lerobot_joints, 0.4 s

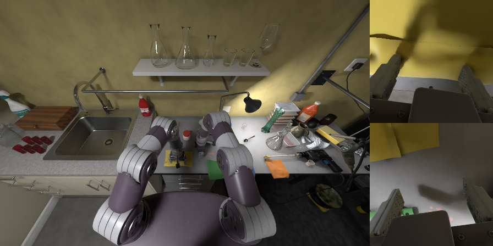R joints -10 66 8 86 0 20 -80, 488 -114 851, 0 0 -100, 100 0 0, 94. L joints -22 55 29 84 1 11 15, 414 48 831, 0 -1 -100, -10 -100 1, 92. Torso joints 820. Base. Head 0 48. Camera 22 -1 1695, 67 0 -74, 0 -100 0
{"right_j1.pos": -9.9, "right_j2.pos": 66.4, "right_j3.pos": 7.7, "right_j4.pos": 85.6, "right_j5.pos": 0.0, "right_j6.pos": 20.3, "right_j7.pos": -80.3, "right_grip.pos": 99, "left_j1.pos": -21.6, "left_j2.pos": 55.4, "left_j3.pos": 29.1, "left_j4.pos": 84.2, "left_j5.pos": 1.2, "left_j6.pos": 10.9, "left_j7.pos": 14.9, "left_grip.pos": 98, "t1.pos": 820.2, "forward.pos": 0.0, "left.pos": 0.0, "turn_left.pos": 0.0, "pan.pos": -0.1, "tilt.pos": 48.0}

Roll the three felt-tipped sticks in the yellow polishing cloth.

{"right_j1.pos": -9.9, "right_j2.pos": 66.4, "right_j3.pos": 7.7, "right_j4.pos": 85.6, "right_j5.pos": 0.0, "right_j6.pos": 20.3, "right_j7.pos": -80.3, "right_grip.pos": 99, "left_j1.pos": -20.8, "left_j2.pos": 57.4, "left_j3.pos": 27.5, "left_j4.pos": 81.2, "left_j5.pos": 0.4, "left_j6.pos": 13.5, "left_j7.pos": 15.0, "left_grip.pos": 98, "t1.pos": 820.1, "forward.pos": 0.2, "left.pos": -0.1, "turn_left.pos": 0.0, "pan.pos": -0.2, "tilt.pos": 48.0}
